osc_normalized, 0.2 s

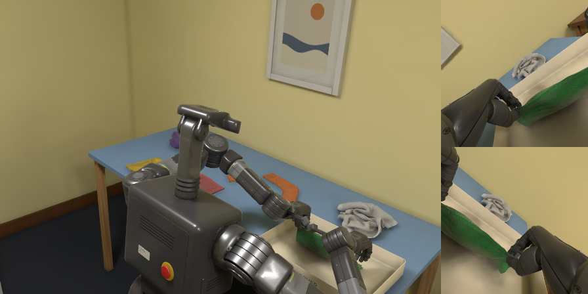R 538 -267 856, 34 -1 -94, 94 0 34, 0, tips 17 34 124, 22 50 125, 5 48 125, -12 47 122, -27 49 110. L 550 -60 861, 35 0 -94, -94 0 -35, 1, tips 17 -35 125, 22 -52 126, 6 -50 126, -12 -47 122, -28 -49 109. Base. Camera -591 -732 1721, 66 64 -40, 71 -71 3

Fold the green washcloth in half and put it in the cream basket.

[-0.047, -0.002, -0.049, 0.013, 0.025, 0.000, 1.00, 0.000, 0.000, 0.000, 0.000, 0.000, 0.000, 0.000, 0.000, 0.000, 0.000, 0.000, 0.000, 0.000, 0.000, 0.000, -0.049, -0.004, -0.054, -0.012, 0.020, 0.001, 1.00, 0.000, 0.000, 0.000, 0.000, 0.000, 0.000, 0.000, 0.000, 0.000, 0.000, 0.000, 0.000, 0.000, 0.000, 0.000, 0.000, 0.000, 0.000]
